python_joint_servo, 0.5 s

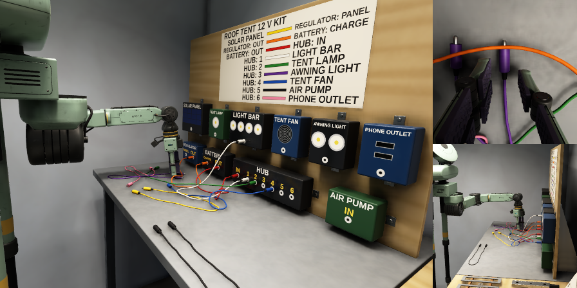R joints -84 92 85 96 -95 -88 20, 681 295 38, 10 -7 -99, -54 -84 0, 29. Torso joints 621. Base. Camera 172 -711 350, 58 80 -16, 81 -58 5
arm.servo_j([-1.466, 1.598, 1.488, 1.680, -1.653, -1.538, 0.348])
arm.gripper.move(0.029)
torso.move(0.621)
base.move(0.000, 0.000, 0.000)

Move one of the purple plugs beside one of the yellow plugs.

arm.servo_j([-1.470, 1.574, 1.513, 1.691, -1.620, -1.510, 0.345])
arm.gripper.move(0.000)
